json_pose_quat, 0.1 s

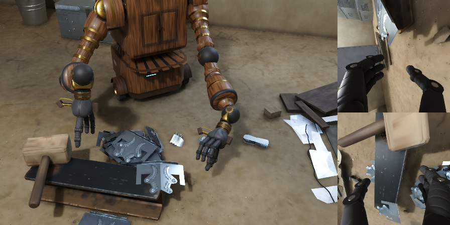R 568 -502 248, 22 -21 -95, -87 40 -29, 113, tips 0 -65 147, 23 66 148, 0 66 147, -23 66 148. L 796 -97 140, 50 -77 -39, -13 38 -92, 51, tips 0 38 145, 23 -31 146, 0 -31 146, -23 -31 146. Camera 1569 -589 1004, -75 33 -57, 42 91 -2
{"right": {"position": [0.568, -0.502, 0.248], "rotation": [0.038, -0.526, 0.836, -0.152], "gripper": 0.113, "thumb": [0.000, -0.065, 0.147], "index": [0.023, 0.066, 0.148], "middle": [0.000, 0.066, 0.147], "ring": [-0.023, 0.066, 0.148]}, "left": {"position": [0.796, -0.097, 0.140], "rotation": [0.183, -0.197, 0.809, -0.523], "gripper": 0.051, "thumb": [0.000, 0.038, 0.145], "index": [0.023, -0.031, 0.146], "middle": [0.000, -0.031, 0.146], "ring": [-0.023, -0.031, 0.146]}}

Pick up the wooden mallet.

{"right": {"position": [0.536, -0.541, 0.244], "rotation": [-0.024, -0.543, 0.819, -0.183], "gripper": 0.122, "thumb": [0.000, -0.071, 0.144], "index": [0.023, 0.069, 0.147], "middle": [0.000, 0.069, 0.146], "ring": [-0.023, 0.070, 0.147]}, "left": {"position": [0.783, -0.118, 0.131], "rotation": [0.164, -0.194, 0.812, -0.525], "gripper": 0.042, "thumb": [0.000, 0.028, 0.143], "index": [0.023, -0.027, 0.145], "middle": [0.000, -0.027, 0.145], "ring": [-0.023, -0.027, 0.145]}}
